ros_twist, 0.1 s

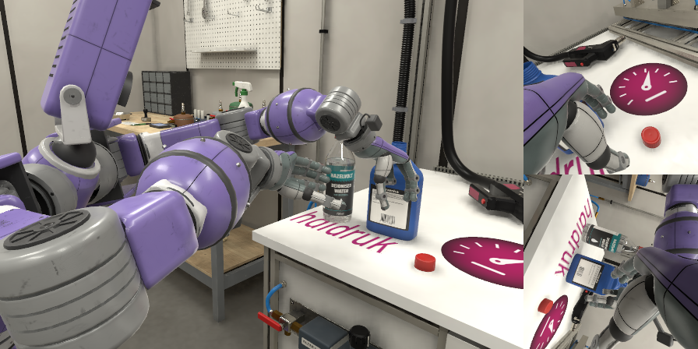R 567 -5 179, 93 11 -35, -12 99 0, 96, tips 16 -13 123, 21 106 124, 4 107 125, -12 107 121. L 723 106 133, 19 -19 -96, -83 -56 -5, 59, tips 15 -9 124, 24 -84 125, 6 -84 125, -10 -40 66. Camera 465 -666 393, -2 96 -26, 100 2 0

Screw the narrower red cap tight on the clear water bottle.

right_twist: {linear: {x: -0.021, y: -0.216, z: 0.040}, angular: {x: 0.06, y: -0.04, z: -0.08}}
right_gripper: {position: 0.096}
right_thumb: {thumb_x: 0.000, thumb_y: 0.000, thumb_z: 0.000}
right_index: {index_x: 0.000, index_y: 0.000, index_z: 0.000}
right_middle: {middle_x: 0.000, middle_y: 0.000, middle_z: 0.000}
right_ring: {ring_x: 0.000, ring_y: 0.000, ring_z: 0.000}
left_twist: {linear: {x: 0.094, y: -0.054, z: -0.157}, angular: {x: -0.15, y: -0.21, z: 0.49}}
left_gripper: {position: 0.060}
left_thumb: {thumb_x: 0.000, thumb_y: 0.000, thumb_z: 0.000}
left_index: {index_x: 0.000, index_y: 0.000, index_z: 0.000}
left_middle: {middle_x: 0.000, middle_y: 0.000, middle_z: 0.000}
left_ring: {ring_x: 0.000, ring_y: 0.000, ring_z: 0.000}
